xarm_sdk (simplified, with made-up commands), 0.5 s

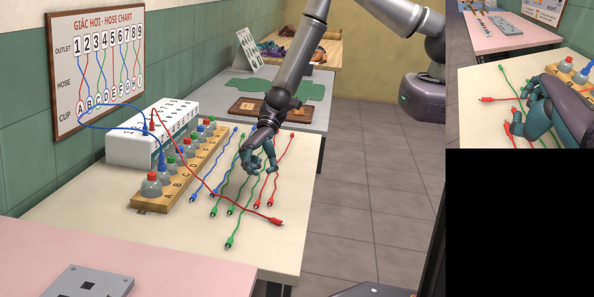R 491 281 80, -34 40 -85, 71 71 6, 14, tips 17 26 106, 17 68 107, 6 43 74, -10 40 66, -21 39 60. Base. Camera 368 1385 566, 19 -92 -35, -97 -23 6
arm.set_servo_cartesian([491.4, 281.5, 79.7, 176.2, -31.4, 137.0])
arm.set_gripper_position(125)
arm.move_thumb(17.3, 26.3, 106.2)
arm.move_index(17.2, 67.6, 107.4)
arm.move_middle(6.5, 43.2, 74.1)
arm.move_ring(-9.8, 39.9, 66.3)
arm.move_little(-21.2, 38.9, 59.7)
base.move(0.0, 0.0, 0.0)

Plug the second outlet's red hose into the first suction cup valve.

arm.set_servo_cartesian([458.7, 335.3, 55.7, 180.3, -27.1, 152.6])
arm.move_thumb(17.4, 26.2, 106.3)
arm.move_index(16.8, 68.1, 107.4)
arm.move_middle(6.5, 43.4, 74.0)
arm.move_ring(-9.9, 40.0, 66.6)
arm.move_little(-21.0, 38.9, 59.8)
base.move(0.0, 0.1, 0.0)
